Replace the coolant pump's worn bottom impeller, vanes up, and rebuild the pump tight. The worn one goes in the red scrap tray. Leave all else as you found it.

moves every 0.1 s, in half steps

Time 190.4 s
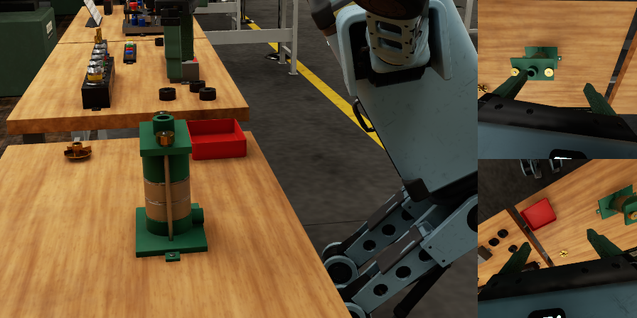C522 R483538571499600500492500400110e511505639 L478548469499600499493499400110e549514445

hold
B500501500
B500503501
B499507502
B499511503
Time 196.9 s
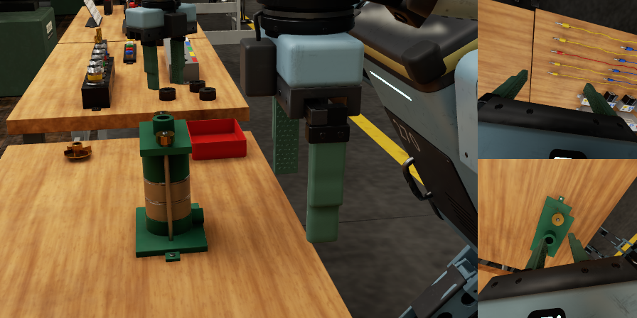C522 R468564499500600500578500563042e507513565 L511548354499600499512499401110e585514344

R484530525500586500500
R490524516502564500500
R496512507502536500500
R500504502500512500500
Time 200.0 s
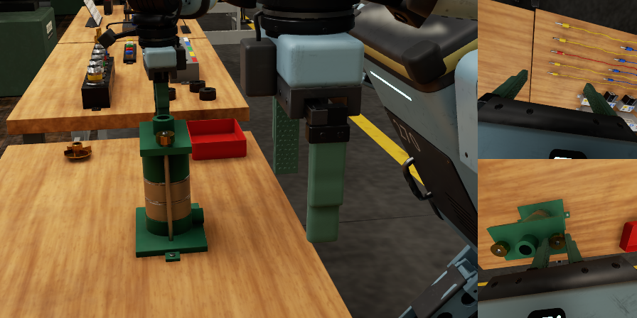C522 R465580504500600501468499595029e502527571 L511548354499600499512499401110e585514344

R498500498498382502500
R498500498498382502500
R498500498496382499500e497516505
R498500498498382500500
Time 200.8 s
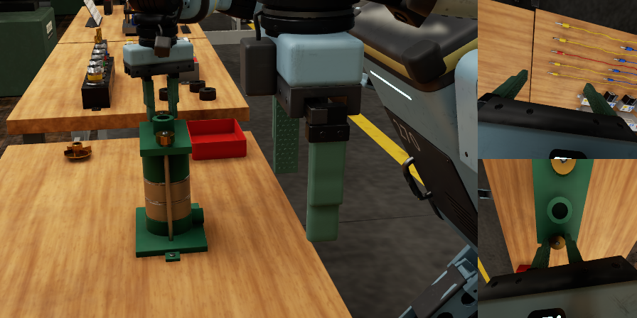C522 R465580504500600501415500448029e500533571 L511548354499600499512499401110e585514344

R500498498498382500500e498512502
R500498498498380500500
R500498498498382500500
R500498498498384500500e498512502
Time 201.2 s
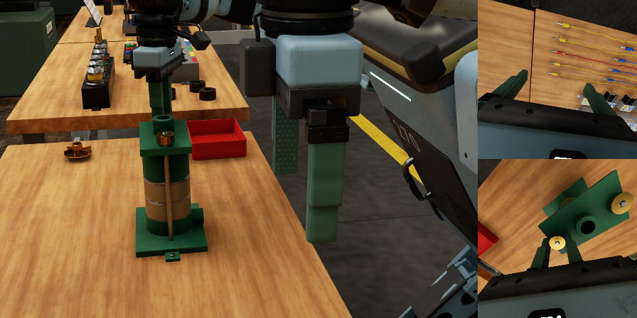C522 R465580504500600501487501401029e499536571 L511548354500600499512499401110e585514344

R500498498498380500500
R500498498498390500500
R500498500498432500500e500500500
R500498500498476500500
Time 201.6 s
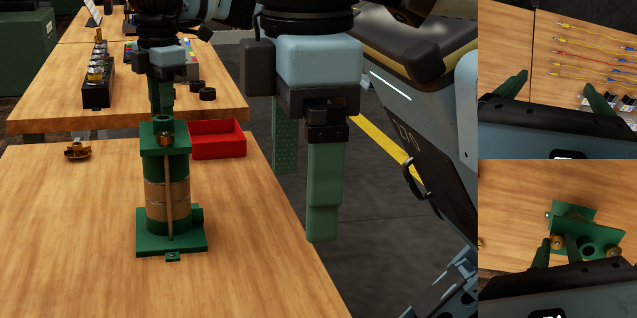C522 R465580504500600501557501418029e499538571 L511548354500600499512499401110e585514344

hold
hold
R500498500498550500510
R500498500498600500508
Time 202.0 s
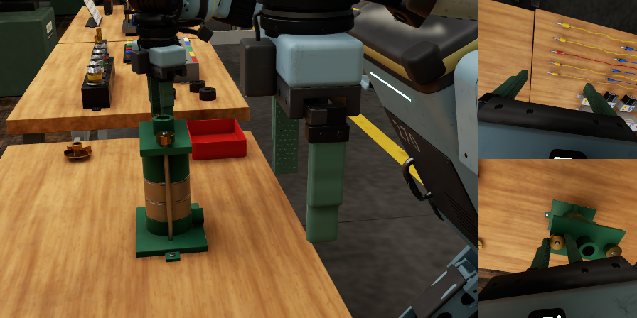C522 R465580504500600501546501411029e499537571 L511548354499600499512499401110e585514344

R500498500498618500500
R500498498498618500500e504484501
R500498498498618500500
R500500500500618498500
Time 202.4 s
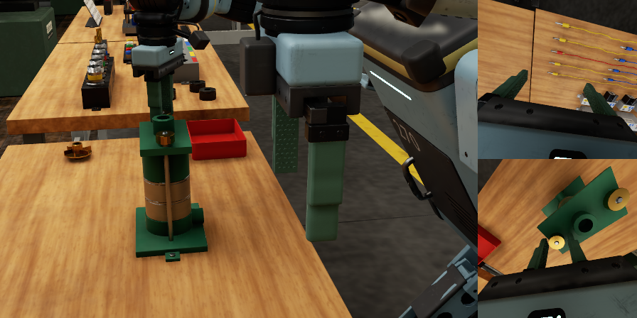C522 R465579504499600500460500408037e500535572 L511548354499600499512499401110e585514344

R500502502500618498500
R500500500500618500500e504488501
R500500500500618500500
R500500500500616500500e504484499
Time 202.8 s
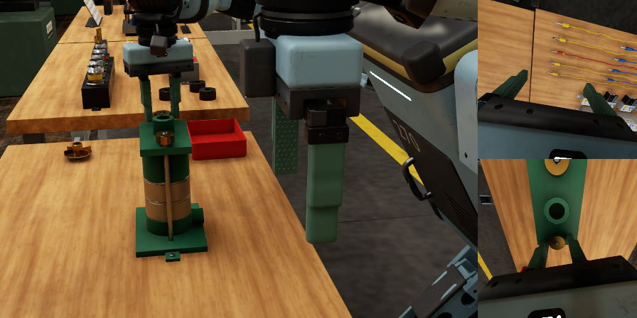C522 R465579504500600500403500474037e500533572 L511548354500600499512499401110e585514344

R500500500500618500500
R500500500500618498500
R500500500500618498500e505482497
R500500500500616500500
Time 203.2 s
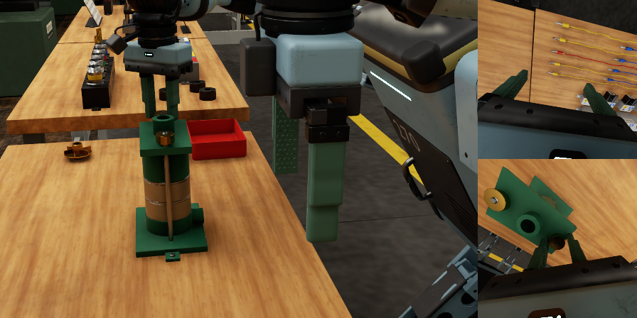C522 R465579504500600500420500559037e502529571 L511548354499600499512499401110e585514344

R502500500502618500500
R500502500502618498500
R500500500500618500500e507480497
R500500500500618500500
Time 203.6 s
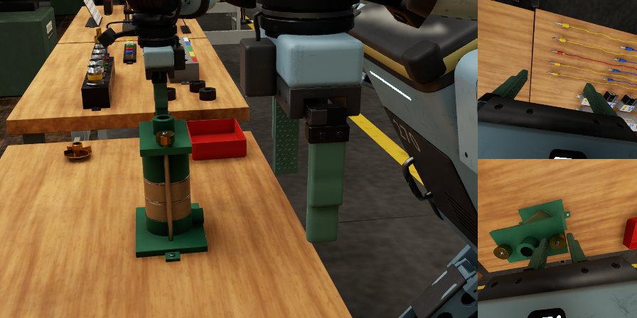C522 R465579504500600500496500600037e503526571 L511548354500600499512499401110e585514344

R500500500500618500500
R500500500500618498500e508478493
R500500500502618498500
R500500500502618498500
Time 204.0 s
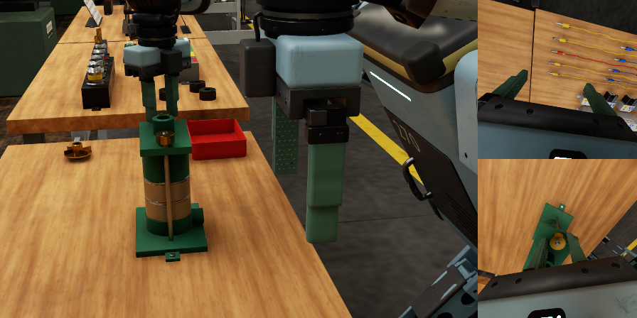C522 R465579504500600500575500566037e504521570 L511548354500600499512499401110e585514344

R500500500500618500500
R500500500500600500487
R500500500500518500500e503492497
R500500498500430500500
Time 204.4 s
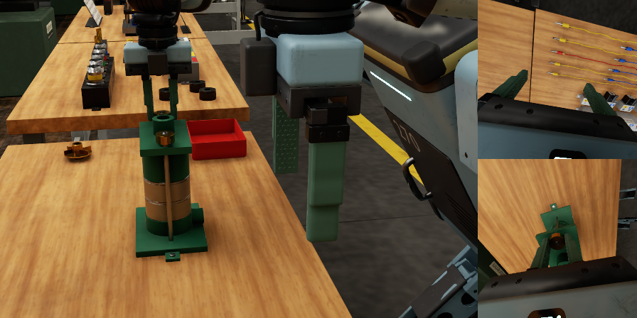C522 R465579504500600500599500514029e506518569 L511548354499600499512499401110e585514344

R500500500500390500500
R500500500498382500500
R500500500498380502492e493518505
R498498500498380502500
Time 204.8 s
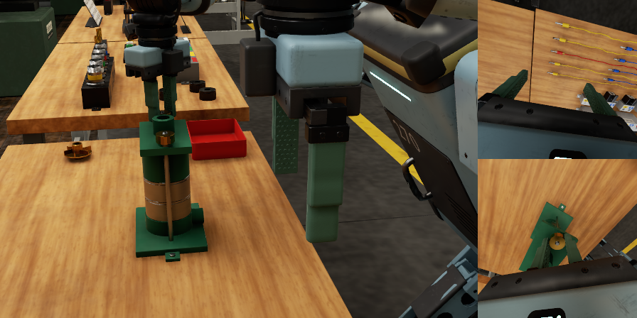C522 R465579504500600500554500584028e504523570 L511548354499600499512499401110e585514344

R498498500500382502500
R498498500498384502504
R498498500498382502500e495514503
R498498500498382502500
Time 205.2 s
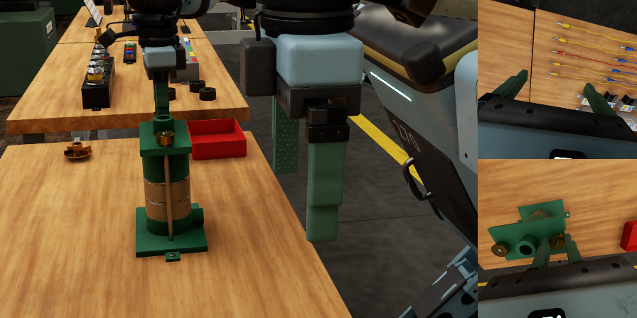C522 R465579504500600501468499595028e502527571 L511548354499600499512499401110e585514344

R498498498498380502500
R498498498498382502500e495516503
R498498498498382502500
R498498498498382500500
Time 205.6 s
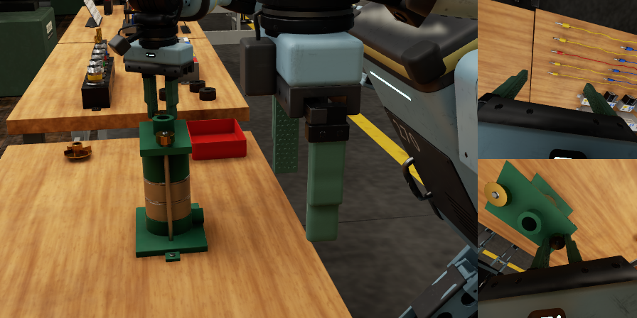C522 R465579504500600501406499534028e501530571 L511548354499600499512499401110e585514344

R498498498498382500500e497514503
R498498498496382499500
R498498498498382500500e498510502
R500498498498382500500
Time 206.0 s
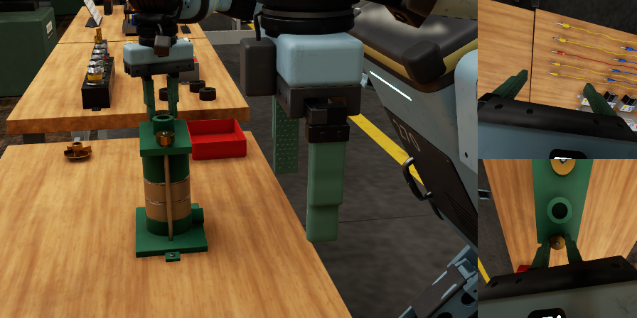C522 R465579504500600500414500448028e500533572 L511548354499600499512499401110e585514344

R500498498498380500500
R500498498498382500500e498512502
R500498498498382500500
R500498498498382502500
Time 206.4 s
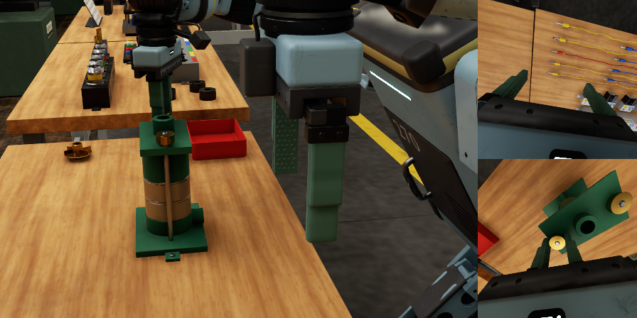C522 R465579504500600500487500401028e499536571 L511548354500600499512499401110e585514344

R500498498498382502500e497508497
R500498498498390500500
R500498500498432500500
R500498500498474500500
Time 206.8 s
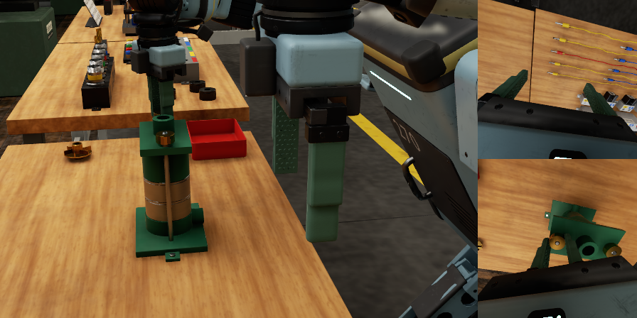C522 R465579504500600501557500418028e499538571 L511548354499600499512499401110e585514344

hold
hold
R500498500498550500510
R500498500498600500509e503488503
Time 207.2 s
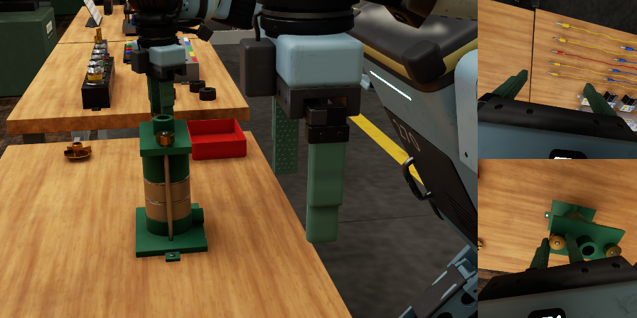C522 R465579504500600500546500411038e499538571 L511548354499600499512499401110e585514344

R500500500500616500500
R500500500500618498500
R500500498500618498500e504488501
R500500500500618500500
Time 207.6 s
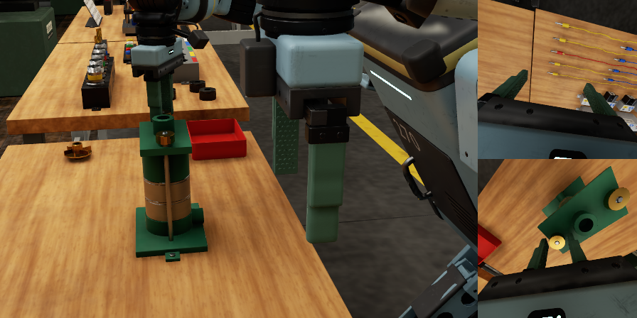C522 R465579504500600500460500408037e500535571 L511548354500600499512499401110e585514344

R500500500500618500500
R500500500500618500500e504482499
R500502500500618498500
R500500500500618498500
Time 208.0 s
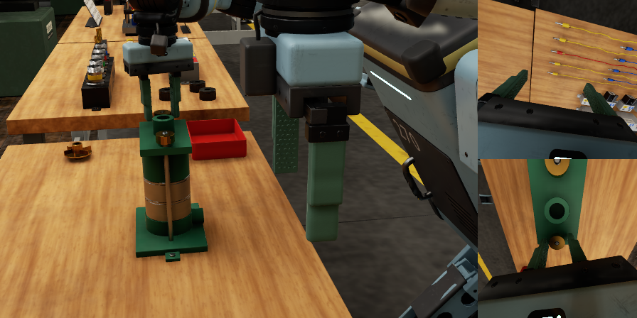C522 R465579504500600500404500474037e501532572 L511548354499600499512499401110e585514344

R500500500500618500500
R500500500502618500500e506482499
R500500500502620498500
R500500500500618500500
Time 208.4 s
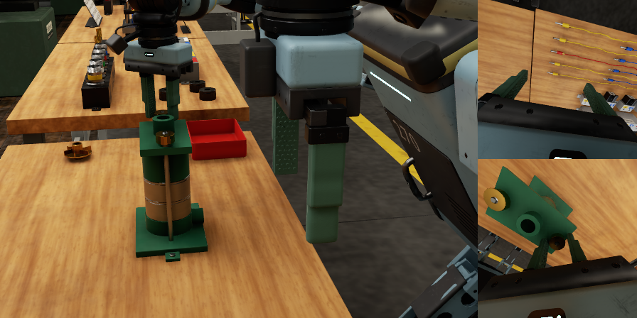C522 R465579504500600500420500560037e501529571 L511548354500600499512499401110e585514344

R500500500500616500500
R500500500500616500500e507478497
R500500500500618500500
R502500500502618498500
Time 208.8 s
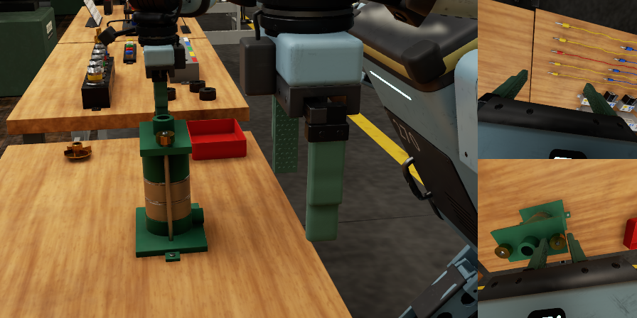C522 R465579504500600500496500600037e503525571 L511548354499600499512499401110e585514344

R500500500500618498500
R500500500500618500500e509476496
R500500500502618500500
R500498500502618498500
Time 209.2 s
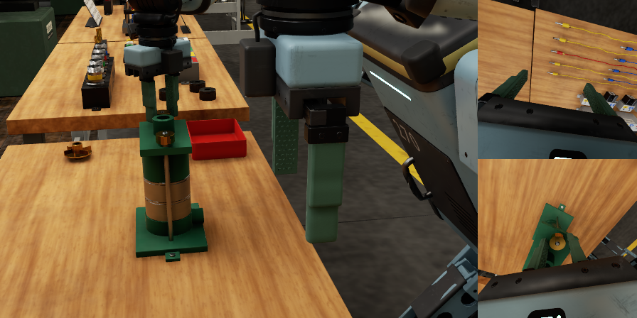C522 R465579504500600500575500566037e504521570 L511548354500600499512499401110e585514344

R500500500500618498500
R500502500500604500487
R500500500500518500500
R500500500500428500500e495512503
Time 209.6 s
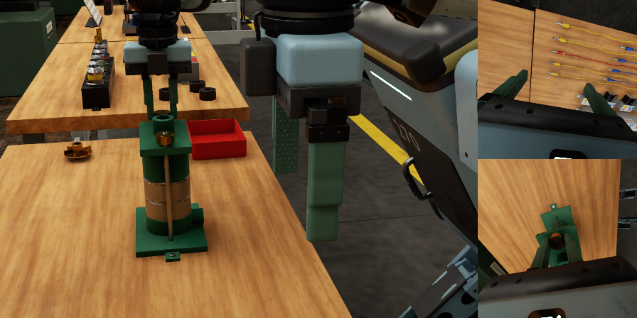C522 R465579504500600500599500514029e505519569 L511548354499600499512499401110e585514344

R500500500498388500493
R500500500498384502493
R500498500498382502500e494518507
R498498500498382502504
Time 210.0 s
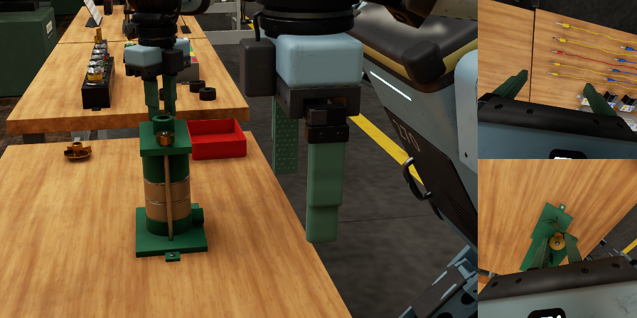C522 R465579504500600500554499584028e504523570 L511548354500600499512499401110e585514344

R498498500498382502500
R498498500498380502500e495514503
R498498500498382502500
R498498500498382502500
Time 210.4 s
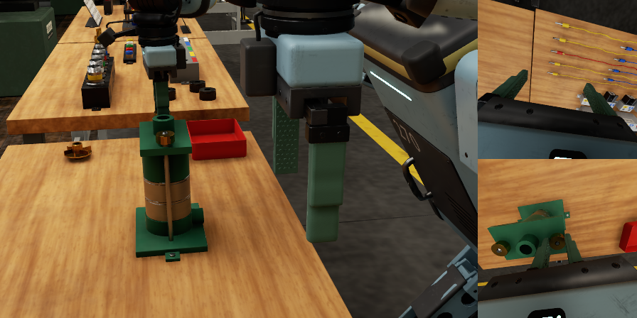C522 R465579504500600501467499595028e502527571 L511548354499600499512499401110e585514344

R498498500498382502500
R498498498498382500500e497512503
R498498498498384500500
R498498498498384500500
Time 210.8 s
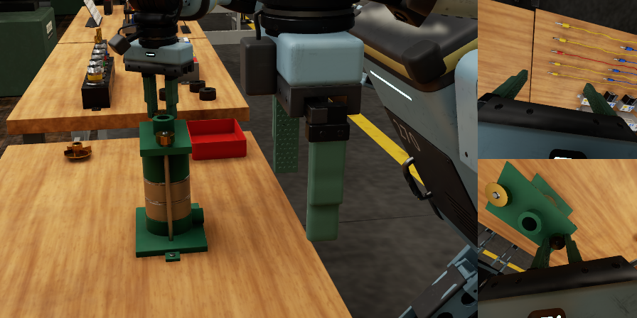C522 R465579504500600501406499534028e501530571 L511548354499600499512499401110e585514344

R498498500498382500500
R500498500498380500500e497514503
R498498500498382500500
R498498498498382500500e499510504
